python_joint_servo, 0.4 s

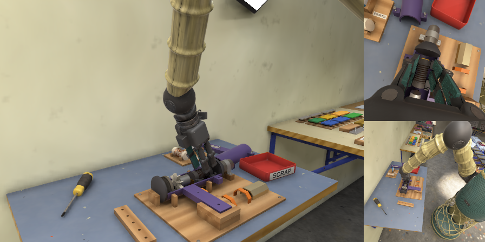R joints 136 -5 -30 115 -2 -30 101, 590 -516 76, -20 -38 -91, -88 47 -1, 35. Torso joints 592. Base. Camera 344 240 411, 38 -89 -25, -92 -39 1
arm.servo_j([2.373, -0.093, -0.517, 2.000, -0.042, -0.530, 1.754])
arm.gripper.move(0.035)
torso.move(0.592)
base.move(0.000, 0.000, 0.000)

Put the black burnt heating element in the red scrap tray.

arm.servo_j([2.352, -0.089, -0.514, 2.000, -0.036, -0.509, 1.758])
